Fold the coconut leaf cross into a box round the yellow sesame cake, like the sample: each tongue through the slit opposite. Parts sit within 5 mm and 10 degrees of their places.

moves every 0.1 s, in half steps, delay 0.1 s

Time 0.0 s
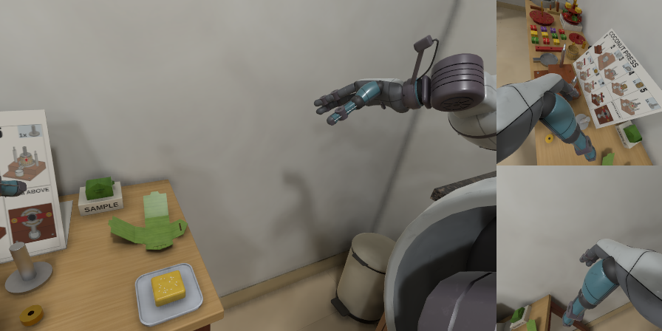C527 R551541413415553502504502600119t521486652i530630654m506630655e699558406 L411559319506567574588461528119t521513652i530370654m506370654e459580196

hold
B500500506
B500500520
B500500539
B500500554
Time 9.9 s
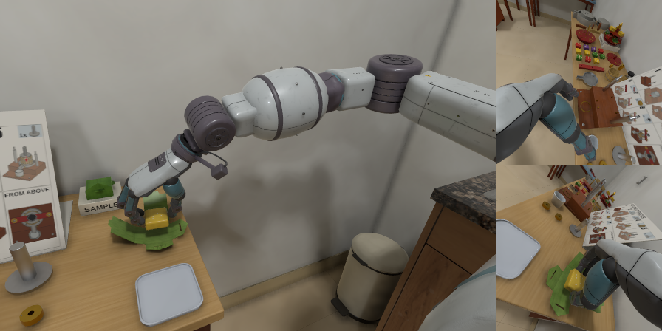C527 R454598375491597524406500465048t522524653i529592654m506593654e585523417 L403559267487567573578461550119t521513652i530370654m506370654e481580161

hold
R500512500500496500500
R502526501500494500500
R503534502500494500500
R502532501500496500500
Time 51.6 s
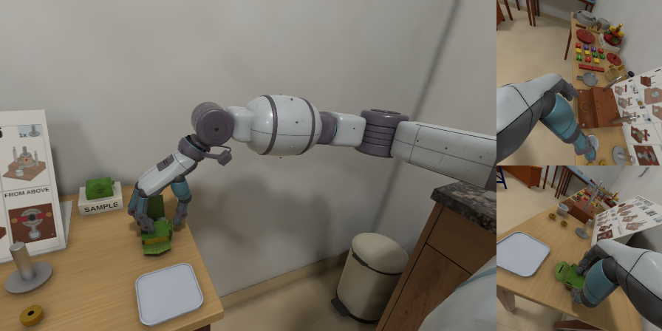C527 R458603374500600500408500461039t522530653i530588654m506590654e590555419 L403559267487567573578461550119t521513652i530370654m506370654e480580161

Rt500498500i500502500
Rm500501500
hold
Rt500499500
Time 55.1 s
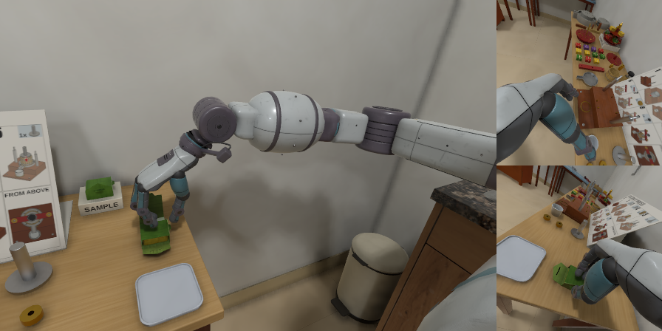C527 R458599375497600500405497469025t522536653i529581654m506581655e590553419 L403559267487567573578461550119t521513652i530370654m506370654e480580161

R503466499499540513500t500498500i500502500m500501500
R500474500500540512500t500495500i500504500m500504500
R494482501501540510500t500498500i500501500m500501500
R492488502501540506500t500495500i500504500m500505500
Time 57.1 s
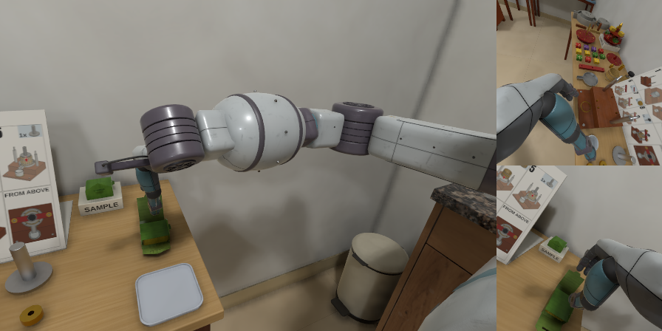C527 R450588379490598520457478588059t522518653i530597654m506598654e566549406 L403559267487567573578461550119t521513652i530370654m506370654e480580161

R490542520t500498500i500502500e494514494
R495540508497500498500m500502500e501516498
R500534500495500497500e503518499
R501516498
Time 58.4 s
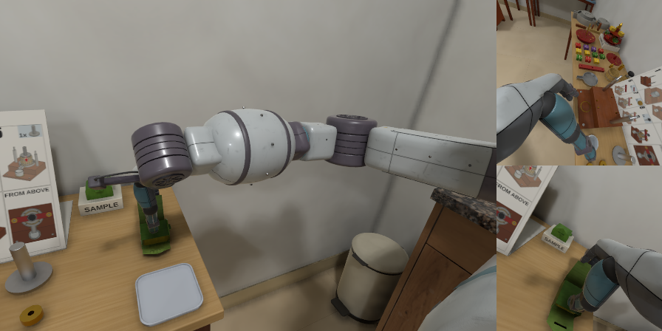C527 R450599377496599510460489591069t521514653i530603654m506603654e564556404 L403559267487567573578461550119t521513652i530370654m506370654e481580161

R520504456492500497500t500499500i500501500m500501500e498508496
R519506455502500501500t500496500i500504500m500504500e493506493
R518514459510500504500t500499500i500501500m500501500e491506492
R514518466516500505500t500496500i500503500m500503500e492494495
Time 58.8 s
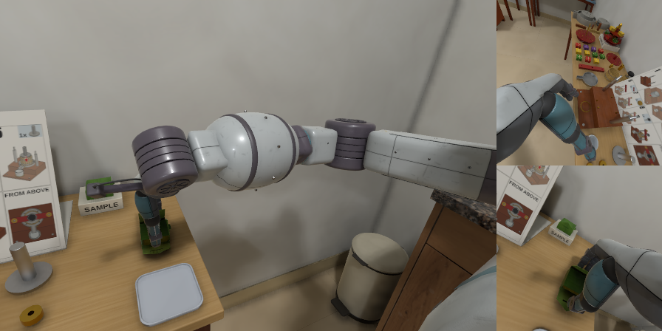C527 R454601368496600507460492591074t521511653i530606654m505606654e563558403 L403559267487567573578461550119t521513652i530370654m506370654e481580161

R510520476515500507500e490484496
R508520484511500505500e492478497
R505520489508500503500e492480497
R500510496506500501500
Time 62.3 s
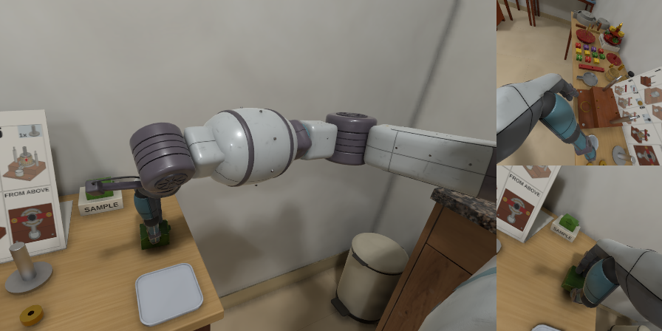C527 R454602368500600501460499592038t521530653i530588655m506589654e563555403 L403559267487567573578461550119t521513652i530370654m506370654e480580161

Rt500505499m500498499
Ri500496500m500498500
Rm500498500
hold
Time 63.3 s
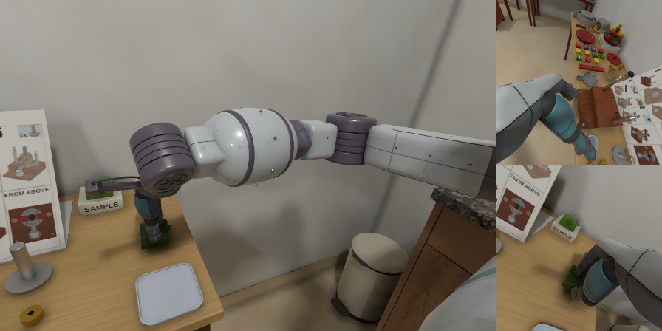C527 R454602368500600501460499592029t521534652i530583654m506585654e563555403 L403559267487567573578461550119t521513652i530370654m506370654e480580161

R506464499509500508500t500495501i500504501m499502501e503472507
R517454499509502515500t500494500i500505500m500504500
R531450500510502522500t500499500i500501500m500501500
R539452501506502528500t500496500i500504500m500504500
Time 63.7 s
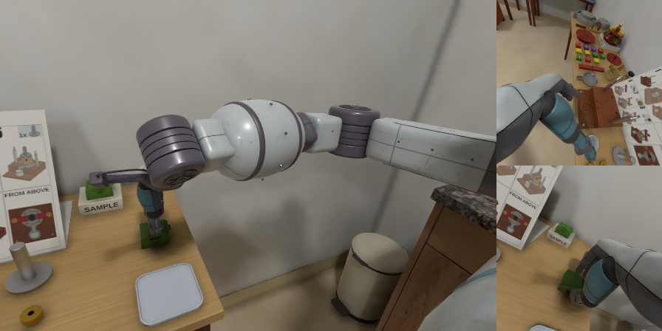C527 R456594368492599506461491592041t521527653i530589655m506589655e564550405 L403559267487567573578461550119t521513652i530370654m506370654e480580161

R543458503504502531500t500498500i500501500m500501500
R537470502503502525500t500495500i500504500m500504500
R526480500501502517500t500495500i500504500m500504500
R511490497i500504500
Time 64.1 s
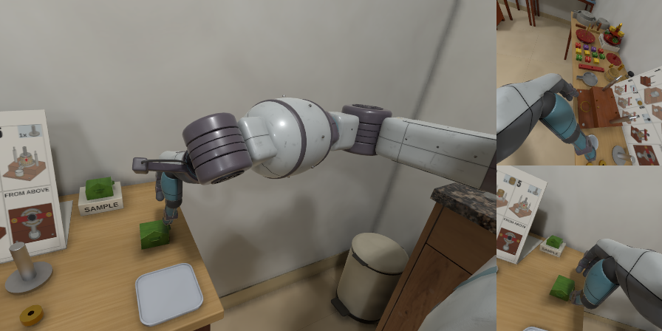C527 R462586368474596510464481592046t521525653i530591655m506592655e574551411 L403559267487567573578461549119t521513652i530370654m506370654e480580161

R503496499501500503500
hold
hold
hold
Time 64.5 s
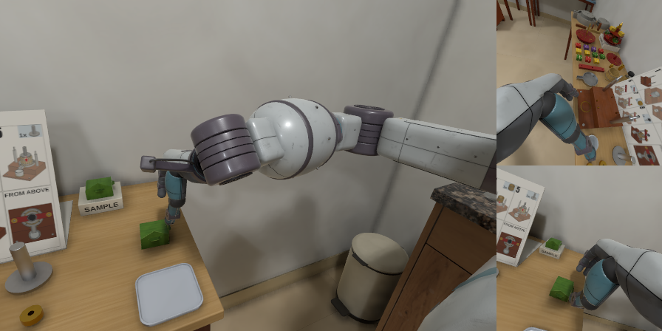C527 R464585368471595510465479592054t521521653i530595655m506595655e576551412 L403559267487567573578461550119t521513652i530370654m506370654e480580161

hold
hold
hold
hold
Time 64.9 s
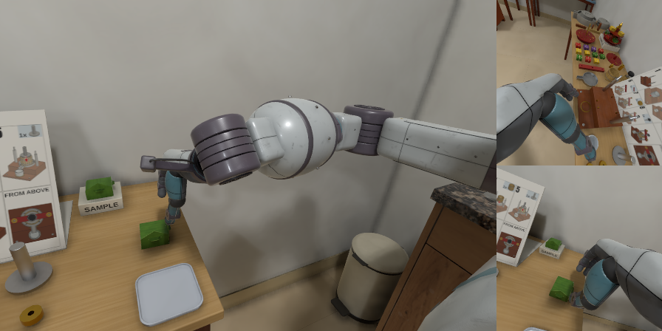C527 R464585368471595510465479592054t521521653i530595655m506595655e576551412 L403559267487567573578461550119t521513652i530370654m506370654e480580161

hold
hold
hold
hold
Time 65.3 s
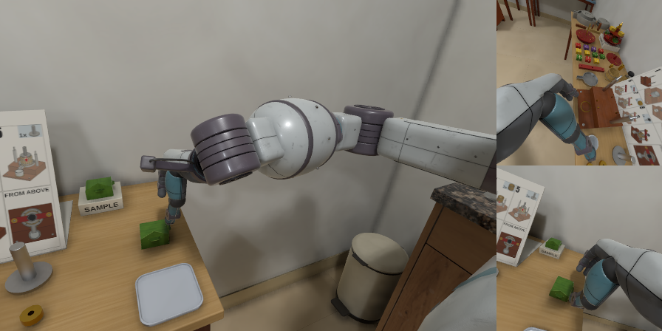C527 R464585368471595510465479592054t521521653i530595655m506595655e576551412 L403559267487567573578461550119t521513652i530370654m506370654e480580161

done
